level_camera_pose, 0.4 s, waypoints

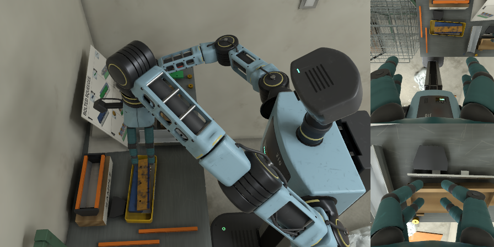R -123 1036 894, 0 100 0, -6 0 100, 30, tips 19 -23 131, 19 23 131, -19 23 131, -19 -23 131. L -93 581 405, 0 100 -1, -4 1 100, 112, tips 19 66 131, 19 -66 131, -19 -66 131, -19 66 131. Base. Camera 1125, 1 80 61, 100 -1 0
R469759473500600500494500600030t500500500i500500500m500500500r500500500 L477645351500600499496501600112t500500500i500500500m500500500r500500500 B500500500

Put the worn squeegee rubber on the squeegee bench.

Rt500500499m500501500 L476645350500600500496500600112
